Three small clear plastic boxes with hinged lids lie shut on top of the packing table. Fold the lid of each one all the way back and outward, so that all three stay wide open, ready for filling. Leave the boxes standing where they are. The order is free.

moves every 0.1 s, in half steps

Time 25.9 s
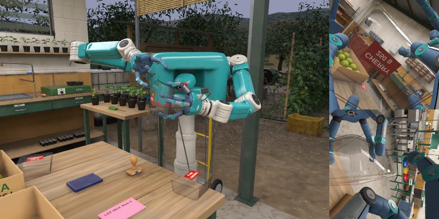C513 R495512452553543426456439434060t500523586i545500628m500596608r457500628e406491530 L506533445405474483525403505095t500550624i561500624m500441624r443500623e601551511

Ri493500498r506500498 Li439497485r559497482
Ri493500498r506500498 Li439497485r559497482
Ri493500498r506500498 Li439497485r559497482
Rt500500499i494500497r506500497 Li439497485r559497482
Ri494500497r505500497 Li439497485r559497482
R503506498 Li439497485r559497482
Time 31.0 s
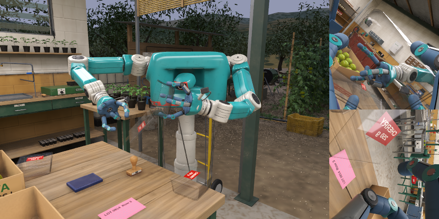C513 R465551444558542431455446429060t500523588i531500623m500596608r469500623e399507540 L506533445405474483525403505095t500549624i561500624m500441624r443500623e601550511

R522454513507492490500e495510511
R529438516509492486500e496500508
R537424520513490481500e500494500 Li439501485m499560484r559501482
R539420523515486479500e500492497 Li439501485m499560484r559501482
R543420521513486481500 Li439501485m499560484r559501482
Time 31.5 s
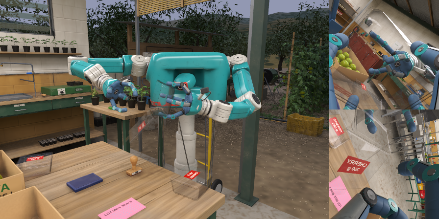C513 R473535448570540440455459420060t500523588i531500623m500596608r469500623e398506541 L506533445405474483525403505095t500549624i561500624m500441624r443500623e601550511

R546428516513484481500 Li439501485m499560484r559501482
R551438512514480482500 Li439501485m499560484r559501482
R553450508514478482500 Li439501485m499560484r559501482
R554458505513480483500 Li439502485m499560484r559501482
R550470503511484487500 Li439502485m499560484r559501482
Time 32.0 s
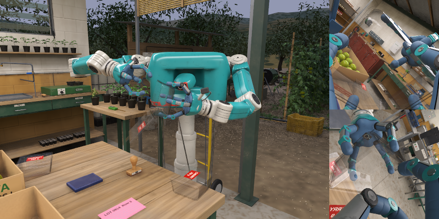C513 R489519452586533461466479408060t500523588i531500623m500596608r469500623e402508534 L506533445405474483525403505095t500549624i561500624m500441624r443500623e601550511

R543482501508488491500 Li439502485m499560484r559501482
R537494500504494495500 Li439502485m499560484r559502482
R533504498 Li439502485m499560484r559502482
R532508499 Li439502485m499560484r559502482
R527506500 Li439502485m499560484r559502482
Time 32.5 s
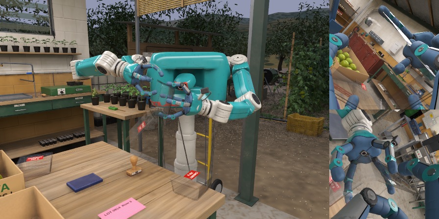C513 R498519451588531465469482406060t500523588i531500623m500596608r469500623e407511527 L506533445405474483525403505095t500549624i561500624m500441624r443500623e601550511

R516502501 Li439502485m499560484r559502482
Li439502485m499560484r559502482
R500498503 Li439502485m499560484r559502482
Li439502485m499560484r559502482
Ri489500500r511500500 Li439502485m499560484r559502482
Ri491500502r509500502 Li439502485m499560484r559502482
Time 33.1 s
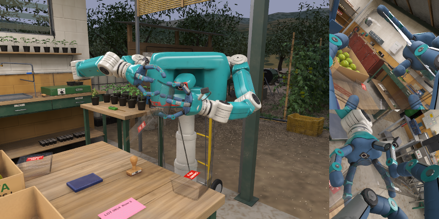C513 R500520451588531465469482406060t500523588i527500623m500596608r473500623e408511526 L506533445405474483525403505095t500549624i561500624m500441624r443500623e601550511

Ri485500497r515500497 Li439502485m499560484r559502482
Ri483500495r516500495 Li439502485m499560484r559502482
Ri483500493r517500493 Li439502485m499560484r559502482
Ri485500493r515500494 Li439502485m498560484r559502482
Ri485500492r514500494 Li439502485m498560484r559502482
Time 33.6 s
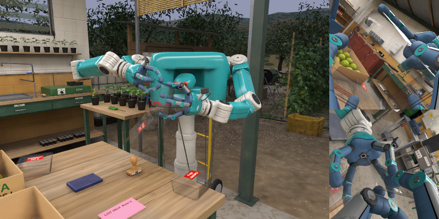C513 R500520451588531465469482407060t500523588i510500620m500596608r492500618e408511526 L506533445405475483525403505095t500549624i561500624m500440624r443500623e601550511

Ri485500491r513500494 Li439502485m498560484r559502482
Ri484500489r513500493 Li439502485m498560484r559502482
Rr513500492 Li439502485m498560484r559502482
Ri483500488 Li439502485m498560484r559502482
Li439502485m498560484r559502482
Li439502485m498560484r559502482
Lt500476496i455502495m499545494r544502492
Lt500493500i486501502m500513502r513501501
L501496502t500501500i501500500m500499500r499500500
Lt500502500i502500500m500498500r498500500
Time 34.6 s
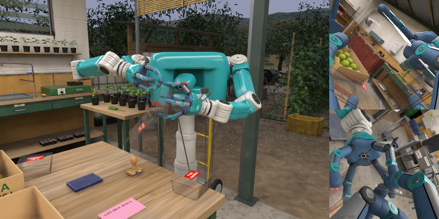C513 R500520451588531465469482407060t500523588i509500619m500596608r498500617e408511526 L506533445405475483525403505098t500550624i563500624m500439624r441500623e601550511

Lt500503500i503500500m500498500r497500500
Lt500505500i504500501m500497501r497500501
Lt500518500i512500498m500487498r487500500
Lt500522497i520500491m500477490r481500494
Lt500526491i525500485m500473485r476500488
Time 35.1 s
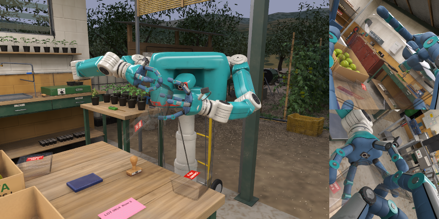C513 R500520451588531465469482406060t500523588i509500619m500596608r498500617e408511526 L506533445405474483525403505126t500567624i575500622m500424621r428500623e601550511

Lt500521489i519500488m500483489r483500490
Lt500515492i509500494m500494495r490500494
Lt500507496i499500500m500502501
hold
Lm500502501
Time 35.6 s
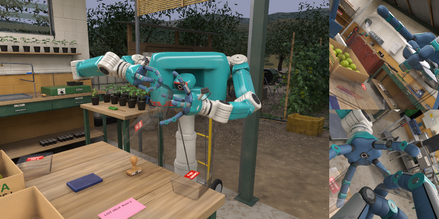C513 R500520451588531465469482406060t500523588i509500619m500596608r498500617e408511526 L506533445405474483525403505126t500589613i589500612m500411613r412500614e601550511

Lt500499500i499500501
hold
hold
hold
hold
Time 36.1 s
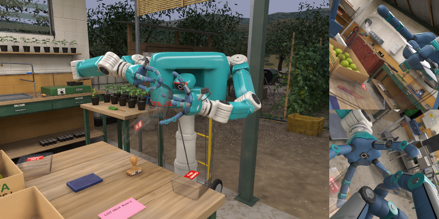C513 R500520451588531465469482406060t500523588i509500619m500596608r498500617e408511526 L506533445405474483525403505126t500588613i588500613m500412613r412500614e601550511

L502498503
L505498504
L511500505
L518502504
L530504507
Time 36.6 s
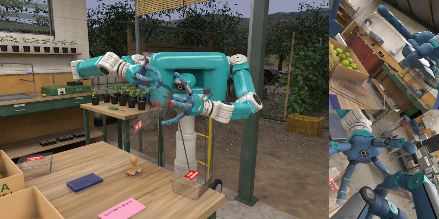C513 R500520451588531465469482406060t500523588i509500619m500596608r498500617e408511526 L507534445405474483525403504126t500588613i588500613m500412613r412500614e603551512

R496496501 L542508509
R476490498 L553512511
R454488499501500502500e486494518 L564512513
R443496507502504506500e477482529 L576516516
R440508517502506513500 L582520517
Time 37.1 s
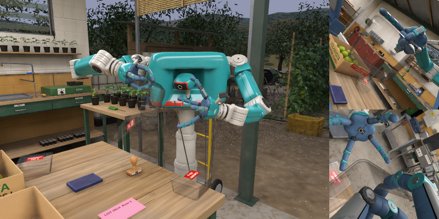C513 R491519450587533464468482407060t500523588i509500619m500596608r498500617e405509530 L524538448405475483525403505126t500588613i588500613m500412613r412500614e617557516

R438526533504510522500 L576518516
R434538546507514530500 L564512513
R432546553508516534500 L543508511
R432548553508516534500 L526504508
R433548551508516534500 L512500503
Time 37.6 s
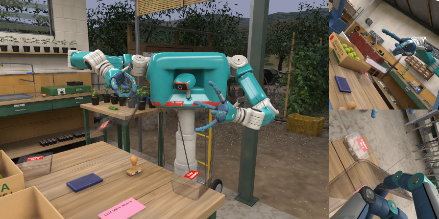C513 R473531462570557456462478410060t500523588i509500619m500596608r498500617e397498546 L539542451405475483525403504126t500588613i588500613m500412613r412500614e628560522

R432548553508516534500 L503498500
R432548553508516534500
R433550551508516534500
R433550551508516534500
R433550551508516534500
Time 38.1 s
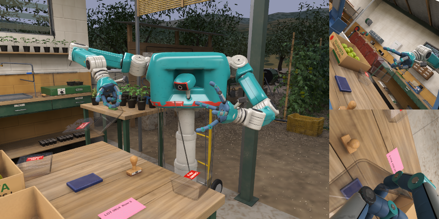C513 R453546475541578452456471415060t500523588i509500619m500596608r498500617e394490560 L539542451405474483525403504126t500588613i588500613m500412613r412500614e628560522

R433548551509516536500
R432548550508516534500
R432550550508516534500
R433550551508516534500
R435550550506516535500
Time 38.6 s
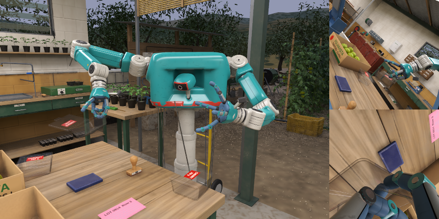C513 R434560489506589455454463420060t500523588i509500619m500596608r498500617e393486569 L539542451405474483525403504126t500588613i588500613m500412613r412500614e628560522

R435550550508516534500
R438550548507514530500
R445554543503512525500
R456558538500506517500
R466562535497502510500
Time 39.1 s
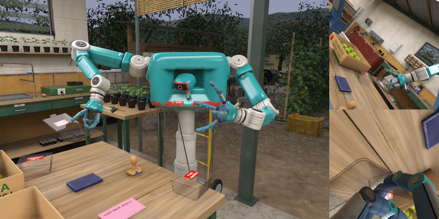C513 R419574500480589459455455423060t500523588i509500619m500596608r498500617e392488570 L539542451405474483525403504126t500588613i588500613m500412613r412500614e628560522

R471562531496500505500
R476560525495500504500
R485558516497500502500
R490556507
R496550501
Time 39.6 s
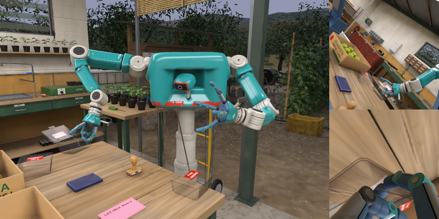C513 R412592506476587457456451425060t500523588i509500619m500596608r498500617e391496569 L539542451405474483525403505126t500588613i588500613m500412613r412500614e628560522

R498542501e499532478
R498532501
R500522500
R501520502
R500516503
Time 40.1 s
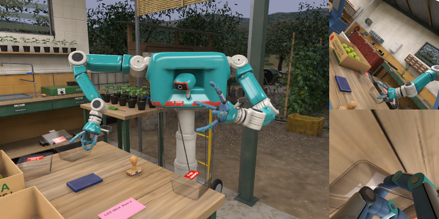C513 R412602506476587457456451425060t500523588i509500619m500596608r498500617e391503565 L539542451405474483525403505126t500588613i588500613m500412613r412500614e628560522

R500508503
hold
hold
R501500502500500500500
hold
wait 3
